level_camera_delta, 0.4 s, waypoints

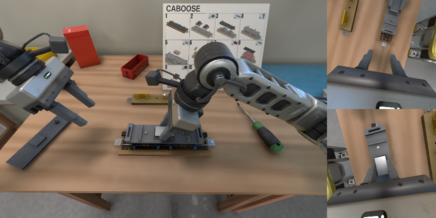R 3 316 209, -39 92 0, 2 0 100, 30. L -194 259 224, 44 90 1, 3 0 -100, 51. Base. Head 0 48. Camera 386, 0 74 67, 100 0 0

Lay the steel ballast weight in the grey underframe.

R500501500499500500515 L500500500 B500500500
